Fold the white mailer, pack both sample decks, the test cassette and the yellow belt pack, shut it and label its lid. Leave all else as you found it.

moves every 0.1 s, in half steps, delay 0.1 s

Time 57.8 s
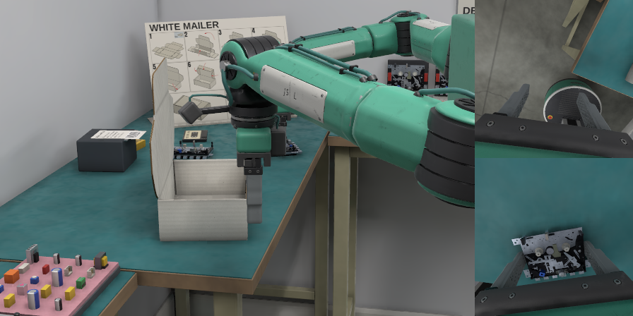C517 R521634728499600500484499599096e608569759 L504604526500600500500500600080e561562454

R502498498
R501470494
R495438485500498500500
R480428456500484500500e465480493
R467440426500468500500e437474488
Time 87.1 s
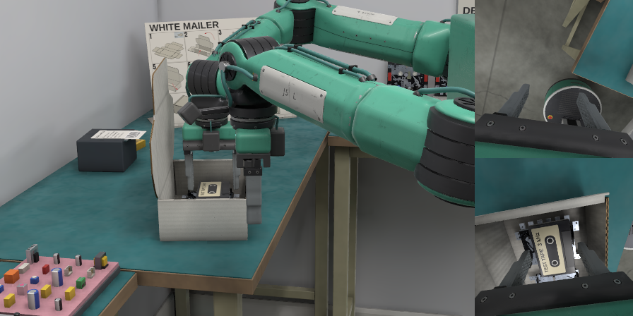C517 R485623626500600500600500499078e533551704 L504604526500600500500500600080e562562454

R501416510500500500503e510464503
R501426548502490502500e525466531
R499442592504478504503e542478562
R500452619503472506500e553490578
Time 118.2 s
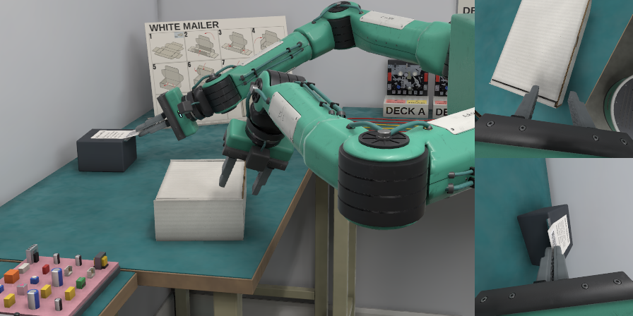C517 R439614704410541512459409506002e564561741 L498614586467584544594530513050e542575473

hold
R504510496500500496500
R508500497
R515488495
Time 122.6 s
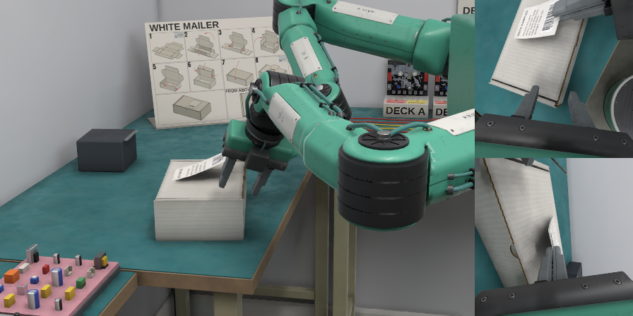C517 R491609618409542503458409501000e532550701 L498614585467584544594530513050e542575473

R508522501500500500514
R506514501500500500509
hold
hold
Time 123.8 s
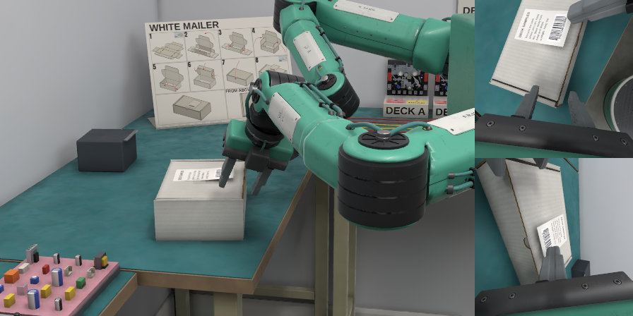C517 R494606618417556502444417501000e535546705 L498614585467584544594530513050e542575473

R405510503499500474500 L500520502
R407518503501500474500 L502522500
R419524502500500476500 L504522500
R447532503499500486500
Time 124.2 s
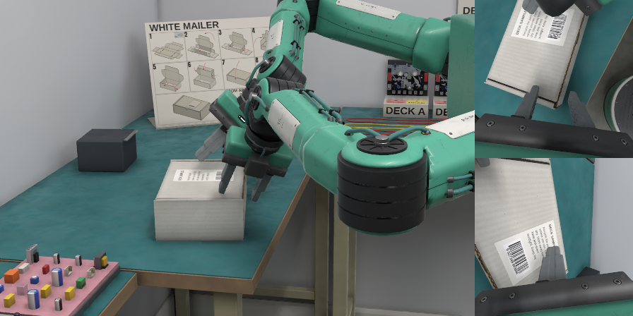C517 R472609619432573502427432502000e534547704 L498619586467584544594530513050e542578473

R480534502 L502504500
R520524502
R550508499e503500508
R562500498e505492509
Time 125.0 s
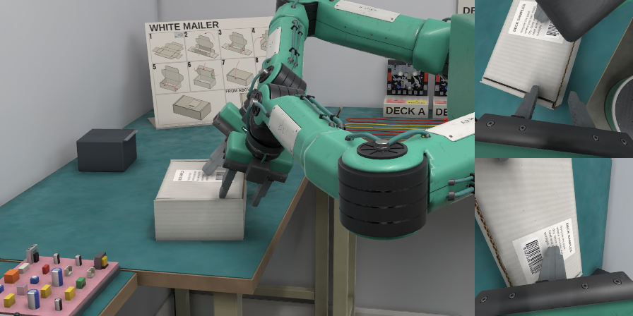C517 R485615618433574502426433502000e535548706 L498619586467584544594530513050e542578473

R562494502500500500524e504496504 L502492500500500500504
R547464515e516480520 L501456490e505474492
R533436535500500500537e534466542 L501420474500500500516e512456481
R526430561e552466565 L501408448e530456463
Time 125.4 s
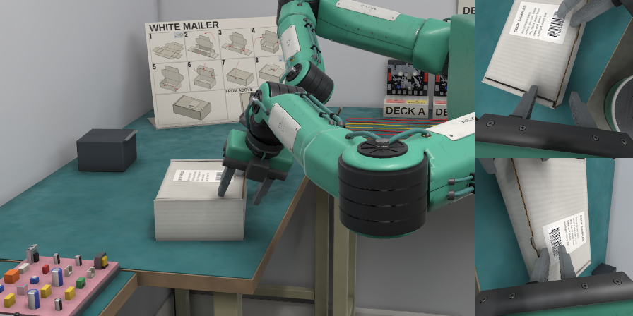C517 R496610620433574502426433502034e538544710 L497614584467584544594530513064e544573471

R524444579500500498518 L503422426500500500513e545470448
R522452587 L500426414
R523454589500500500519 L502434418
R523456591 L501458448
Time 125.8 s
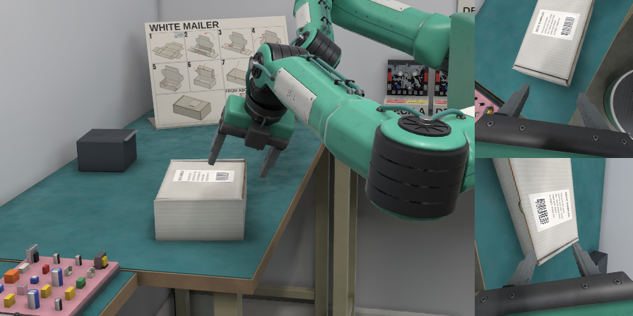C517 R501599636433574501426433502071e553541728 L498597569467584544594530513080e554567460

R522458585 L502484482
R515474554
R506490521
hold
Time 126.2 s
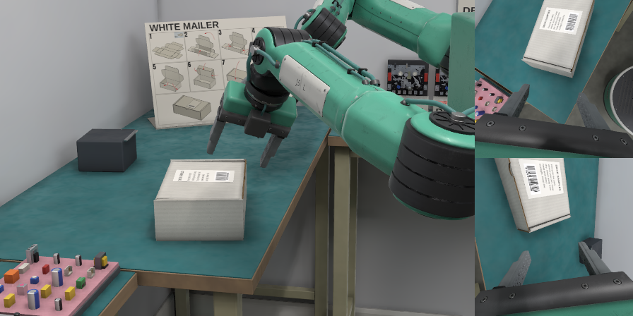C517 R505592650433574501426433502080e566543739 L498594565467584544594530513080e556567459

hold
hold
hold
hold
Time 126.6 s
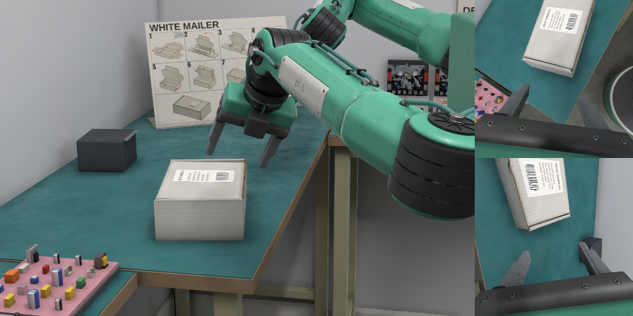C517 R505592650433574501426433502080e565543739 L498594564467584544594530513080e556567459

L502498502
hold
hold
hold
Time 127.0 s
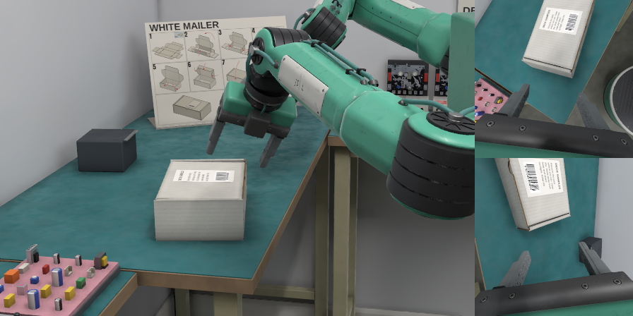C517 R505592650433574501426433502080e565543739 L498594565467584544594530513080e555567459

hold
hold
hold
hold
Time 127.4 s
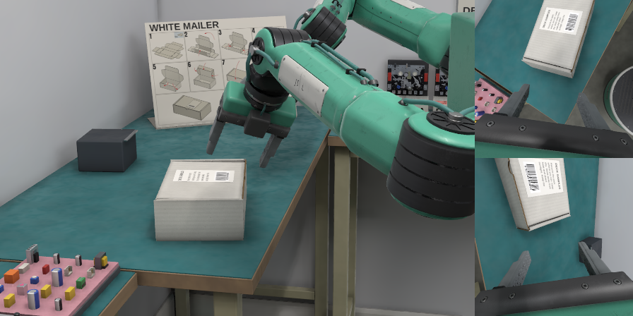C517 R505592650433574501426433502080e565543739 L498594565467584544594530513080e555567459

hold
hold
hold
hold
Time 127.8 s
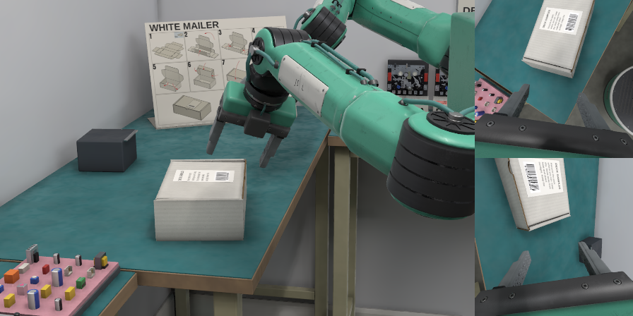C517 R505592650433574501426433502080e565543739 L498594565467584544594530513080e555567459

done
